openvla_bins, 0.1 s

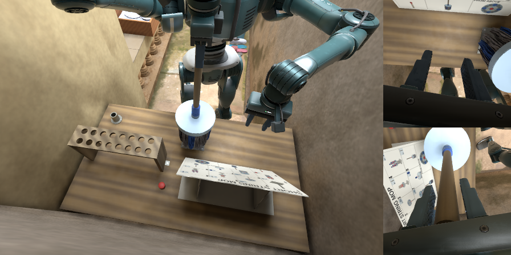R 22 -189 476, -2 49 87, 5 -87 49, 36. L 211 -10 573, -1 48 87, -95 -28 14, 43. Base. Camera 841, 2 -49 -87

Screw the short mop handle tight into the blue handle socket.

128 128 128 129 108 91 84 128 128 128 128 128 128 99 128 128 128
